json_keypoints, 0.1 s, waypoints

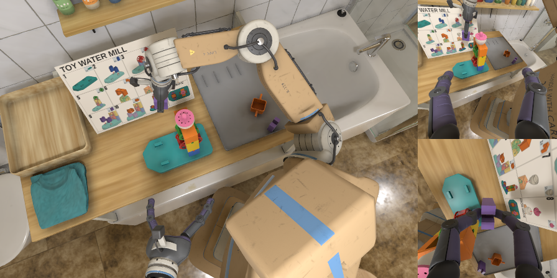R 503 -258 1067, 15 7 -99, 45 -90 0, 15, tips 0 -15 145, 0 16 146. L 275 14 1215, 25 -82 -52, -89 -40 21, 126, tips 0 75 146, 0 -74 147. Base. Camera 185 41 1880, 14 -29 -95, -90 -43 0
{"right": {"points": [484.1, -266.8, 1184.8, 494.9, -242.6, 1066.5, 510.4, -273.7, 1066.7], "thumb": [0.0, -15.2, 144.7], "index": [0.0, 16.1, 145.6]}, "left": {"points": [245.5, 112.6, 1276.9, 210.0, -14.9, 1229.8, 340.3, 43.8, 1199.4], "thumb": [0.0, 74.6, 146.0], "index": [0.0, -74.1, 146.5]}, "base": [0.0, 0.0, 0.000]}

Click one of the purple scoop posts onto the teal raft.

{"right": {"points": [502.5, -188.4, 1137.9, 503.1, -174.6, 1018.3, 516.7, -189.2, 1018.3], "thumb": [0.0, 15.7, 126.4], "index": [0.0, -27.6, 115.3]}, "left": {"points": [245.7, 114.2, 1276.7, 210.1, -13.3, 1229.7, 340.5, 45.2, 1199.3]}}
